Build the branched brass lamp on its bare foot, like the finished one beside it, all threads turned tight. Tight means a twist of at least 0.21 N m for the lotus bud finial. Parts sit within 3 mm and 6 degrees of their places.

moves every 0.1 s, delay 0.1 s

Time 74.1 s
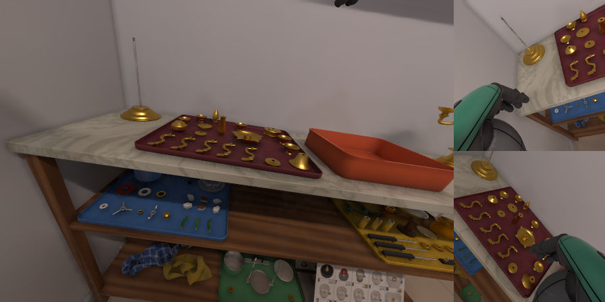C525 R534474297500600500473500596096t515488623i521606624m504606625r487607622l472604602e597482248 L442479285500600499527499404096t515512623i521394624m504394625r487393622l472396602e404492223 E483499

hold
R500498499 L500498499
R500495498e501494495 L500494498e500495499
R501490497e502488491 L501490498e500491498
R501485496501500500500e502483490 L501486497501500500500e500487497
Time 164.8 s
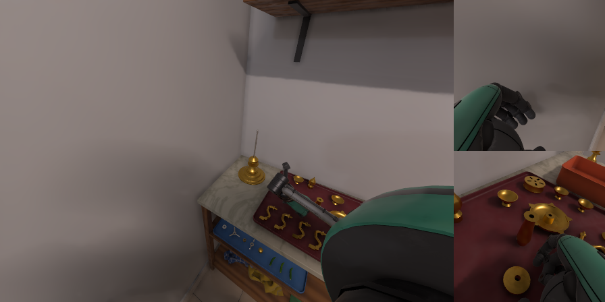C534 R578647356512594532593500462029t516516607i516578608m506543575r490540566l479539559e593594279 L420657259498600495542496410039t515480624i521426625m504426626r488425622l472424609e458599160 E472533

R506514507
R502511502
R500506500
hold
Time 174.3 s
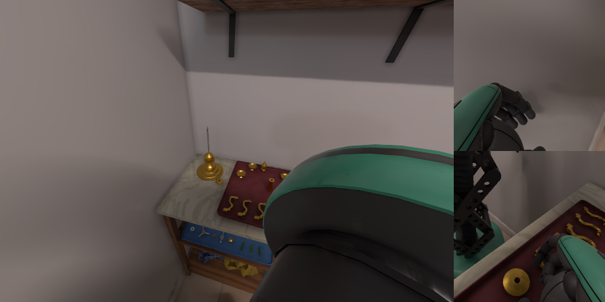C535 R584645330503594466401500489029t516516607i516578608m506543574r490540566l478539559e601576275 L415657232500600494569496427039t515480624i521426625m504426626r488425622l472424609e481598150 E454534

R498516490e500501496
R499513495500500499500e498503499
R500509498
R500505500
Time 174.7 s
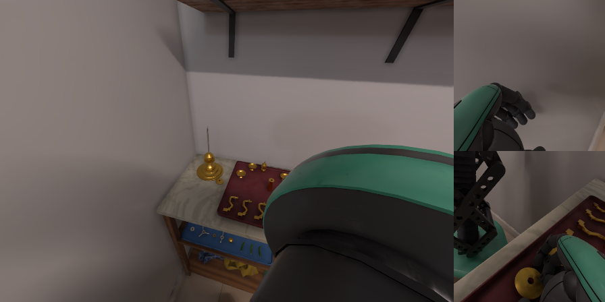C535 R583651327504594466401500490029t516516607i516578608m506543574r490540566l478539559e601578273 L415657232500600494569496427039t515480624i521426625m504426626r488425622l472424609e481598150 E454534

hold
hold
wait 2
Rt501505500i500497500
Rt501506500i500495500
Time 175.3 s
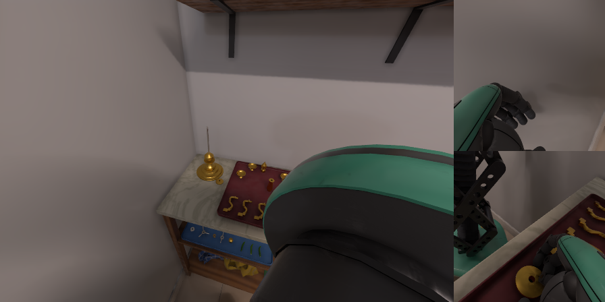C535 R583653327504594466401501489029t516516607i516578608m506543574r490540566l478539559e600578273 L415657232500600494569496427039t515480624i521426625m504426626r488425622l472424609e481598150 E454534

Ri501495500
Rt500501500i501495500
Rt500501499i501496499
Rt500507497i501491496m500500497r500501498l501501498
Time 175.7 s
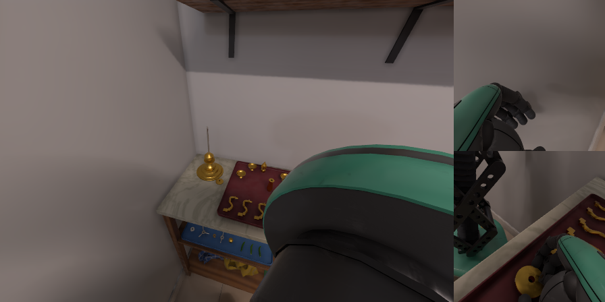C535 R583653327504594466401501490023t517521607i517574608m506543574r490540566l478539559e600578273 L415657232500600494569496427039t515480624i521426625m504426626r488425622l472424609e481598150 E454534

Rt501514495i502487494r500500497
Rt501515496i502487495m500500497r500500497l501501497
Rt502516495i503486495m500500497r500500497
Rt502517495i502486496m500500497r500500497l500500498
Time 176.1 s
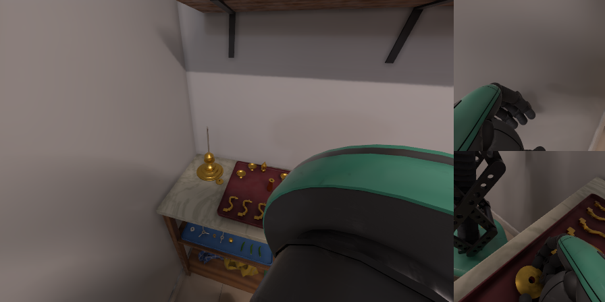C535 R583653327504594466401501490021t516521607i517571606m506543571r490540563l479540556e600578273 L415657232500600494569496427039t515480624i521426625m504426626r488425622l472424609e481598150 E454534

Rt502517494m500500497r500500497l500500498
Rm500500497r500500497l500500498
hold
R500499500m500500497r500501497l500501498
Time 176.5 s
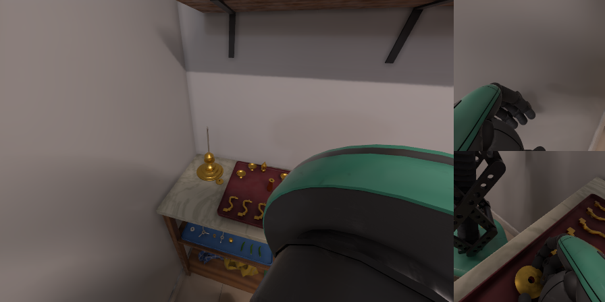C535 R583653327504594466401501490021t517522607i517571607m506543567r491540560l479540554e601578273 L415657232500600494569496427039t515480624i521426625m504426626r488425622l472424609e481598150 E454534

R500496500
R500492500
R499488500m500501498r499501499l500501499
R499487500
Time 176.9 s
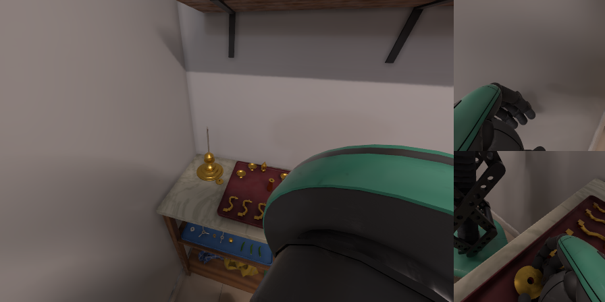C535 R583650327504594466401501490021t517521608i517571607m506543564r491541557l479541552e601578273 L415657232500600494569496427039t515480624i521426625m504426626r488425622l472424609e481598150 E454534

R500492499
Rm500501500r500502499
R500499500
hold
hold
